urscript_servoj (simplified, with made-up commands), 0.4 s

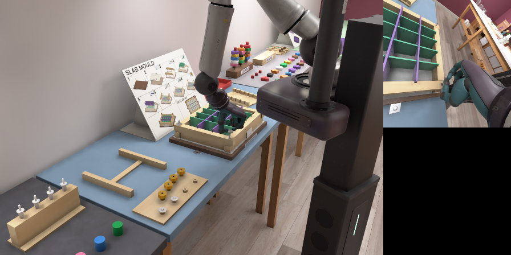R joints -39 51 7 120 142 -47 -2, 290 118 943, 0 0 -100, -14 -99 0, 8, tips 18 30 107, 18 62 108, 6 44 64, -10 41 58, -22 41 52. Torso joints 860. Base. Camera -552 928 1524, 72 -54 -44, -60 -80 1
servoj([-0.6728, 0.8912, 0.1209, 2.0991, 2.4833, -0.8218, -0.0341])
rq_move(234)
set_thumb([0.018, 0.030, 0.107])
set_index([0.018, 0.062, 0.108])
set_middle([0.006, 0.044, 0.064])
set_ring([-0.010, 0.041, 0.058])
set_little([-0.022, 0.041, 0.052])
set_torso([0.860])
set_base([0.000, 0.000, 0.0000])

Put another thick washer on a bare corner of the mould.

servoj([-0.6780, 0.9262, 0.1143, 2.0850, 2.4707, -0.8033, -0.0193])
rq_move(255)
set_thumb([0.018, 0.033, 0.105])
set_index([0.019, 0.057, 0.106])
set_middle([0.006, 0.045, 0.065])
set_ring([-0.010, 0.042, 0.058])
set_little([-0.021, 0.041, 0.052])
